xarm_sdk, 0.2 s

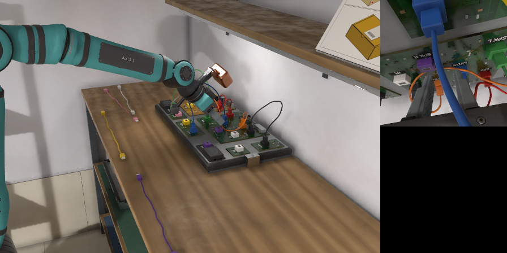R 803 -160 70, 58 -25 -78, 38 92 -1, 30. Base. Camera -136 -1011 616, 63 66 -41, 72 -69 -1
arm.set_servo_cartesian([803.4, -159.7, 70.0, -179.2, 39.1, 157.9])
arm.set_gripper_position(229)
base.move(0.0, 0.0, 0.0)

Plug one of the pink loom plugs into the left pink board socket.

arm.set_servo_cartesian([800.7, -167.1, 70.5, -177.1, 39.3, 159.2])
base.move(0.0, 0.1, 0.0)
